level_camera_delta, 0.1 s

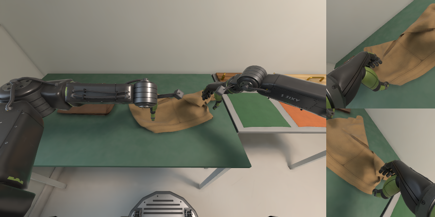R 226 431 426, 1 100 0, -44 0 90, 56, tips 15 11 124, 21 82 126, 4 83 125, -13 83 122, -28 86 109. L -49 427 365, -1 100 0, 12 0 -99, 63, tips 15 -7 124, 21 -86 125, 4 -86 125, -13 -87 122, -28 -88 109. Base. Head 0 48. Camera 1312, 0 75 67, 100 0 0

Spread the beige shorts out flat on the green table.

R494518505500502500501t500499500i500500500m500500500r500500500l500500500 L505518504501499500499t500500500i500500500m500500500r500500500 B500500500
